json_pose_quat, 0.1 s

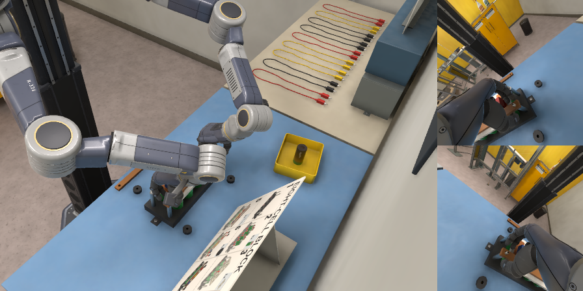R 458 -120 102, 0 0 -100, -100 2 0, 31, tips 15 23 125, 24 70 126, 6 69 125, -10 41 65, -22 40 58. L 464 91 101, 0 0 -100, 100 -1 0, 31, tips 15 -24 124, 24 -69 126, 6 -70 126, -10 -40 65, -21 -39 59. Base. Camera 829 -519 889, -34 59 -73, 83 55 5
{"right": {"position": [0.458, -0.120, 0.102], "rotation": [0.001, 0.701, -0.713, 0.003], "gripper": 0.031, "thumb": [0.015, 0.023, 0.125], "index": [0.024, 0.070, 0.126], "middle": [0.006, 0.069, 0.125], "ring": [-0.010, 0.041, 0.065], "little": [-0.022, 0.040, 0.058]}, "left": {"position": [0.464, 0.091, 0.101], "rotation": [0.000, -0.711, -0.703, -0.002], "gripper": 0.031, "thumb": [0.015, -0.024, 0.124], "index": [0.024, -0.069, 0.126], "middle": [0.006, -0.070, 0.126], "ring": [-0.010, -0.040, 0.065], "little": [-0.021, -0.039, 0.059]}, "base": [0.000, 0.000, 0.000]}

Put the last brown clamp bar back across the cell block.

{"right": {"position": [0.453, -0.119, 0.117], "ring": [-0.010, 0.040, 0.066], "little": [-0.022, 0.040, 0.059]}, "left": {"position": [0.459, 0.091, 0.116], "thumb": [0.015, -0.025, 0.124], "ring": [-0.010, -0.041, 0.066]}}
